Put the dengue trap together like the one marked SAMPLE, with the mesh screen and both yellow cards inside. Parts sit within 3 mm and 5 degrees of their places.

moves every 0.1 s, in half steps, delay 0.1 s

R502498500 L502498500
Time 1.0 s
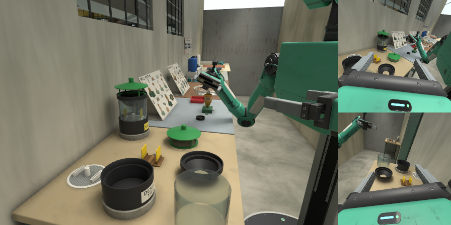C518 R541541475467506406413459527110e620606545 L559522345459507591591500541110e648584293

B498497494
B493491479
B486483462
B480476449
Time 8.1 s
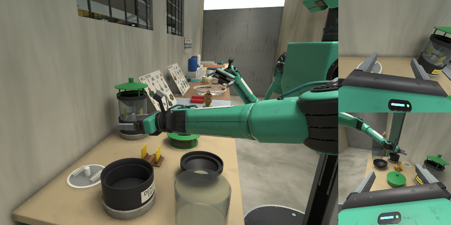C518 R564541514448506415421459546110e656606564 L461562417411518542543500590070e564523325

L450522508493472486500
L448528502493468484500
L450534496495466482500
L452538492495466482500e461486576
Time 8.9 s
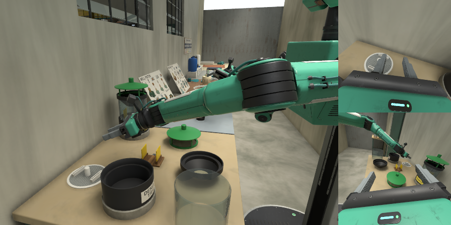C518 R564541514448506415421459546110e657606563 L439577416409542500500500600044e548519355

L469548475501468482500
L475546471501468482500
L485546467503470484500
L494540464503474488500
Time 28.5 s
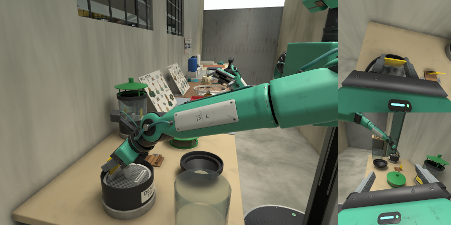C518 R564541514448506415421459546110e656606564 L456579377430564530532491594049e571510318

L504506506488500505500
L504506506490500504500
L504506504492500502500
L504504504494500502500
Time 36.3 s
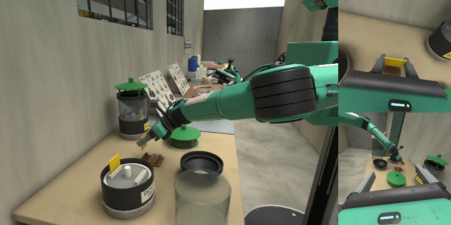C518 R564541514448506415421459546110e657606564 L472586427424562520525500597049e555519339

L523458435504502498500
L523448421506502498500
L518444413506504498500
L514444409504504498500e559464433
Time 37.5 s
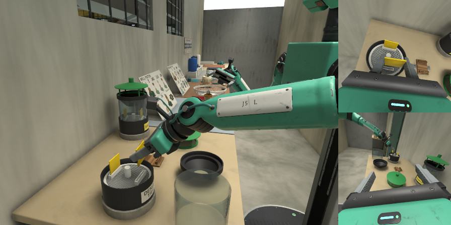C518 R564541514448506415421459546110e656606564 L476571372427561532531488594049e589509304

L502528490
L504516502
hold
hold
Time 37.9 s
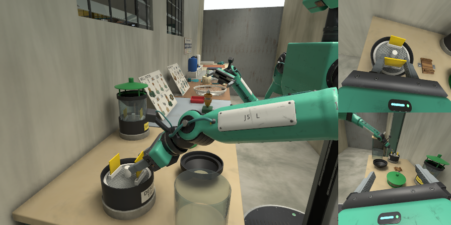C518 R564541514448506415421459546110e656606564 L476575370427561532531489594049e589511304

hold
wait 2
L500496502
hold
L502498502
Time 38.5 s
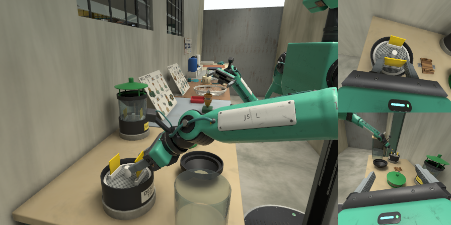C518 R564541514448506415421459546110e656606564 L476575370427561532531489594049e589511304

hold
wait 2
L502502502
L502506502500502500500
L502508502
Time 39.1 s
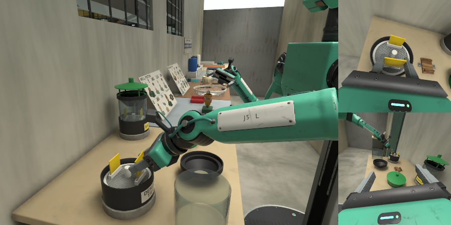C518 R564541514448506415421459546110e656606564 L476576371428561532532488594049e589511304

L502508502
L502508500
L500504496
L500504496496500500500
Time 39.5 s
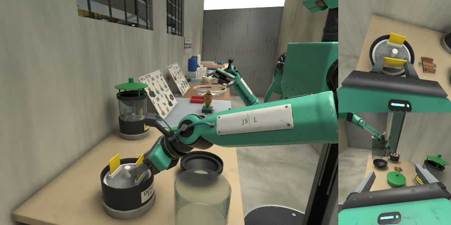C518 R564541514448506415421459546110e656606564 L476578370428561532532488594049e588512304

L502506500492500502500
L504508502490500502500
L504506504488500505500
L504504506488500505500
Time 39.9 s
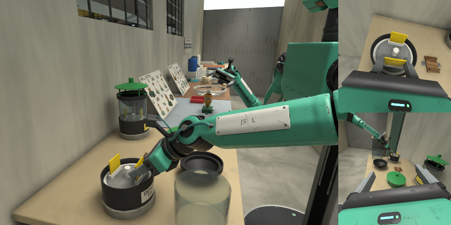C518 R564541514448506415421459546110e656606564 L476580370427562528532496595049e587513305

L504506506490500504500
L502504504
L502500502498500502500
hold
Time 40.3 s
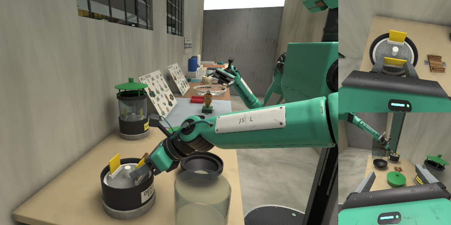C518 R564541514448506415421459546110e656606564 L476581371425562525532501595049e587514305

hold
hold
L502498502500500500517
hold
hold
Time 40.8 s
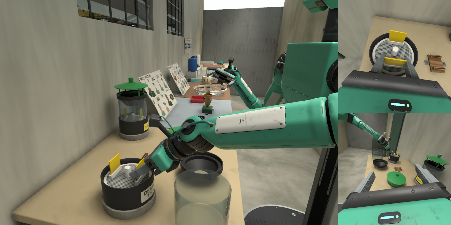C518 R564541514448506415421459546110e656606564 L476581371425562525532501595067e587514305

L502498500
hold
hold
hold
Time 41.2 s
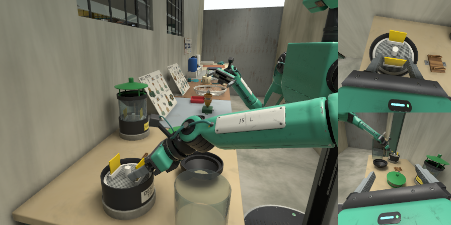C518 R564541514448506415421459546110e656606564 L476581371425562525532501595066e587514305

hold
hold
hold
L510488498
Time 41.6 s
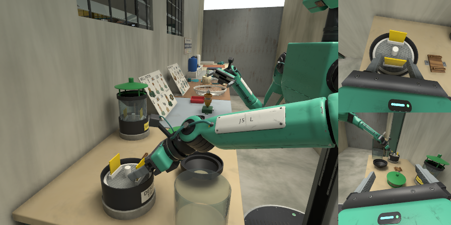C518 R564541514448506415421459546110e656606564 L476581371425562525532501595066e587514305

L520474495
L532458491
L542446490500498500470e535482480
L558450494500490498500
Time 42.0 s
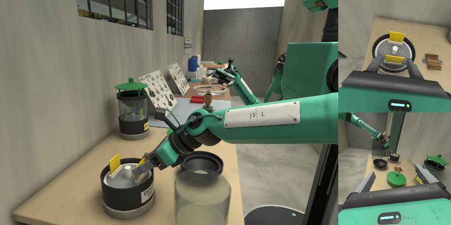C518 R564541514448506415421459546110e656606564 L482573369425562524532501595064e593512301

L570462499500480498500
L582480500500470498500
L586492504500464498500
L590502504500462496500
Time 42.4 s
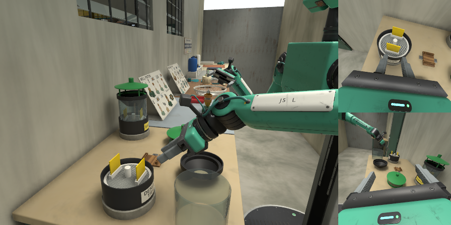C518 R564541514448506415421459546110e656606564 L499568369423563509512500599036e602514297

L588508504500462496500
L584516502500462498500e488502507
L576518503500466498500e482498509
L556514502500476498500e482496509
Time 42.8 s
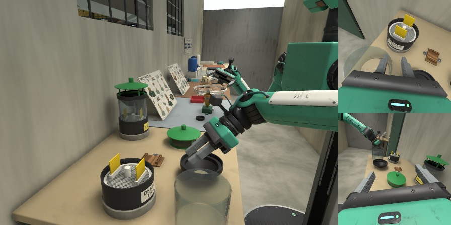C518 R564541514448506415421459546110e656606564 L517571370424564489485500599036e601515297

L536508500500484498500e484500509
L518504499
hold
hold
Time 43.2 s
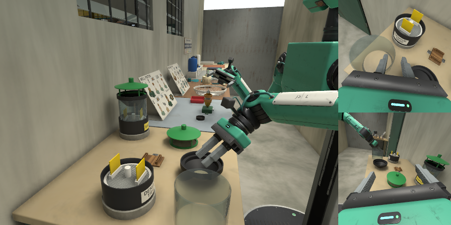C518 R564541514448506415421459546110e656606564 L521573370426565484478500598036e600515297

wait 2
L496508500
L488520499
L478532497
L472536495
